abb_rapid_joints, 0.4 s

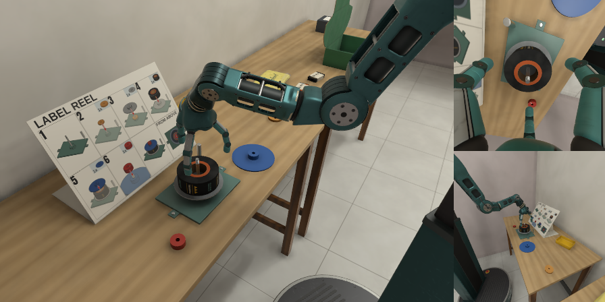R joints -47 16 85 -24 -69 -143, 420 301 140, 1 -1 -100, -98 -20 0, 134, tips 0 -75 152, 65 37 153, -65 38 153. Torso joints 835. Base. Camera -206 602 687, 67 -41 -62, -52 -85 1
MoveAbsJ [-46.9,16.4,85.3,-23.8,-68.9,-142.8], vmax, fine, tool0;
g_MoveTo 133.8;
Set_thumb [0.0,-75.3,152.3];
Set_index [64.9,37.5,152.8];
Set_middle [-65.3,37.7,153.0];
Set_torso [835.0];
Set_base [0.0,0.0,0.0];

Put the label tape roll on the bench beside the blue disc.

MoveAbsJ [-47.6,17.6,71.9,-26.5,-58.0,-136.5], vmax, fine, tool0;
g_MoveTo 134.2;
Set_index [65.5,37.2,152.7];
Set_middle [-65.4,38.1,152.9];
Set_base [0.1,0.0,0.0];
